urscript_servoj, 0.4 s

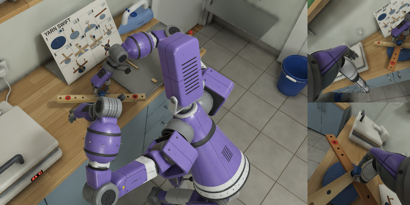R joints 133 35 -90 101 99 -57 1, 517 7 131, 0 -1 -100, 41 91 -1, 15, tips 15 26 124, 15 68 125, 7 43 68, -10 40 60. L joints 153 71 -60 120 100 -111 50, 375 279 336, 0 0 -100, -100 0 0, 96, tips 15 12 123, 21 -106 124, 4 -106 125, -13 -107 122. Torso joints 340. Base. Camera -130 842 1465, 25 -55 -80, -86 -50 8
servoj([2.3181, 0.6050, -1.5764, 1.7686, 1.7208, -0.9975, 0.0245]) # right
rq_move(215) # right
set_thumb([0.015, 0.026, 0.124]) # right
set_index([0.015, 0.068, 0.125]) # right
set_middle([0.007, 0.043, 0.068]) # right
set_ring([-0.010, 0.040, 0.060]) # right
servoj([2.6619, 1.2462, -1.0526, 2.0939, 1.7470, -1.9380, 0.8717]) # left
rq_move(0) # left
set_thumb([0.015, 0.012, 0.123]) # left
set_index([0.021, -0.106, 0.124]) # left
set_middle([0.004, -0.106, 0.125]) # left
set_ring([-0.013, -0.107, 0.122]) # left
set_torso([0.340])
set_base([0.000, 0.000, 0.0000])

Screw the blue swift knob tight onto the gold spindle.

servoj([2.4249, 0.5266, -1.6758, 1.9630, 1.2359, -1.2208, 1.1681]) # right
rq_move(253) # right
set_thumb([0.017, 0.043, 0.120]) # right
set_index([0.017, 0.052, 0.120]) # right
set_middle([0.007, 0.043, 0.065]) # right
set_ring([-0.010, 0.041, 0.057]) # right
servoj([2.6543, 1.2530, -1.0559, 2.1027, 1.7444, -1.9303, 0.8721]) # left
set_torso([0.343])
set_base([0.000, 0.000, -0.0001])
